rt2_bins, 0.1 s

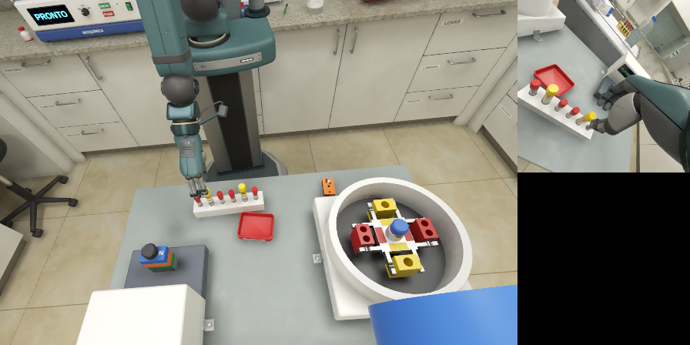R 505 -65 134, -1 -3 -100, 99 -14 0, 29, tips 15 25 125, 24 68 125, 7 69 125. Base. Camera 900 64 669, -60 2 -80, 15 99 -8

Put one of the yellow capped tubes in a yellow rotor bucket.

0 128 128 128 128 128 128 178 128 128 128 128 128 128 128 128 128 128 128 128
